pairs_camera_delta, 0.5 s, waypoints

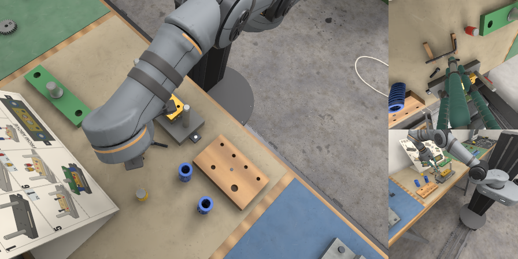R -146 2 682, -14 0 99, -94 -30 -13, 26. Base. Camera 1564, 5 -39 -92

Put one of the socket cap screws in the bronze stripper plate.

position x=-5 y=+2 z=+32 rotation rx=-0.1 ry=+0.2 rz=+0.4 | base forward=+0 left=+0 turn_left=+0.0
